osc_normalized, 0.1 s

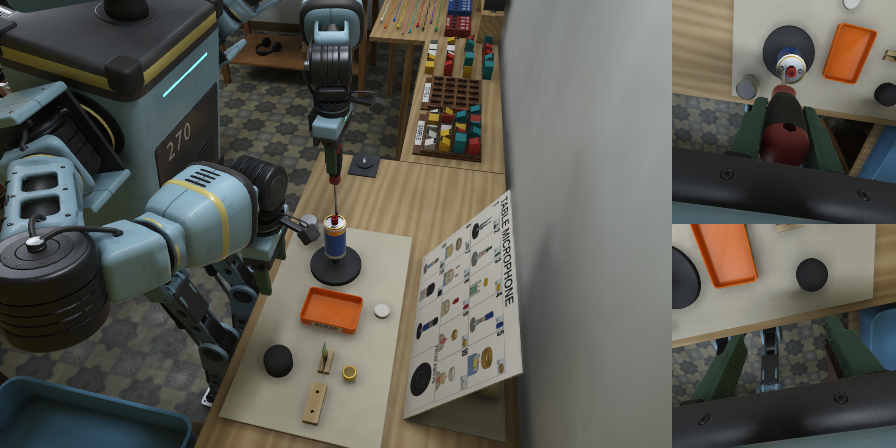R 335 -220 252, 0 -1 -100, 3 -100 1, 74. L 392 24 328, 1 0 -100, -4 -100 0, 31. Base. Camera 582 -687 889, -18 68 -71, 97 24 -2

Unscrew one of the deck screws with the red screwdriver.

[0.000, 0.000, 0.000, 0.000, 0.000, 0.000, -0.35, -0.003, -0.001, 0.003, 0.002, 0.002, -0.330, 1.00, 0.000, 0.000, 0.000]
